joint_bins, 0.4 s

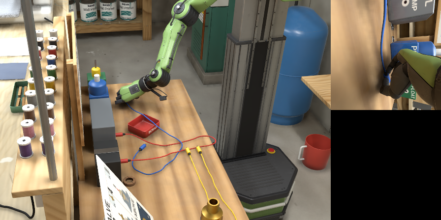R joints -25 46 52 -59 67, 29 -686 2, -69 -16 -71, 25 -97 -2, 5, tips 17 33 106, 18 62 108, 7 44 75, -10 40 66. Torso joints 827. Base. Camera 1568 -997 949, -80 26 -53, 29 96 2

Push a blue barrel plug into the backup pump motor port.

128 128 128 128 128 0 128 131 128 128 126 128 128 128 128 128 128 128 128 128 128 128
